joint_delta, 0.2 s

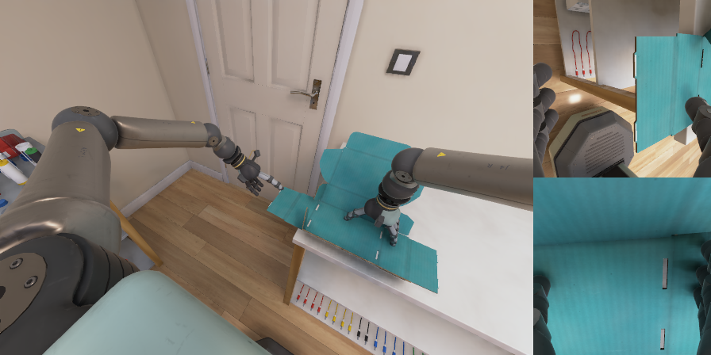R joints 105 11 -126 82 -57 11 -107, 615 -81 819, 13 -2 -99, -2 -100 2, 126, tips 0 -75 145, 23 74 147, 0 74 147, -23 75 146. L joints 98 63 -122 89 -32 30 -147, 595 302 829, 23 -61 -75, -13 -79 60, 117, tips 0 67 146, 23 -67 147, 0 -67 147, -23 -68 147. Torso joints 663. Base. Head 29 43. Camera 124 43 1395, 63 36 -69, 49 -87 0

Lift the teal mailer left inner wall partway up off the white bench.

R493494494496501495498490t500507503i500500500m500500500r500488504 L483501496459532565438498t500497501i500504501m500504501r500503500 T499 B500500500
